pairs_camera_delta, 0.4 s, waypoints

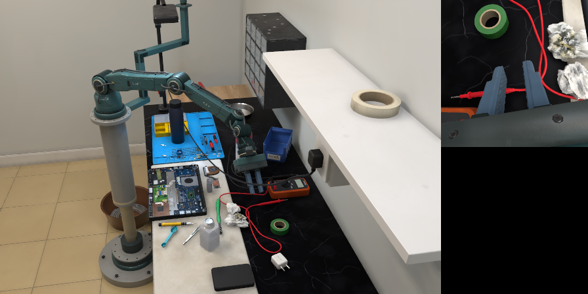R 128 153 1481, 22 96 -16, -95 18 -26, 22. Camera 994, -1 -85 -53

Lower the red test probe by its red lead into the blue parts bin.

position x=-4 y=+24 z=+18 rotation rx=+0.6 ry=+5.1 rz=+3.3 grip=-3
